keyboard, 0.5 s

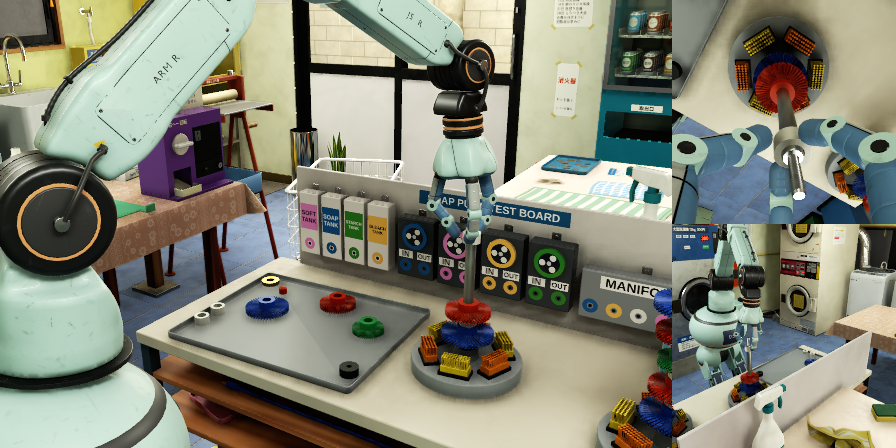R 196 364 1010, 7 100 -5, 90 -8 -43, 25, tips 0 -18 145, 20 9 146, -20 8 146. Base. Camera 1359, -1 33 95, 100 2 0

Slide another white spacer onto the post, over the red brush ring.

> a1 f39 s1 k8 l16 x15
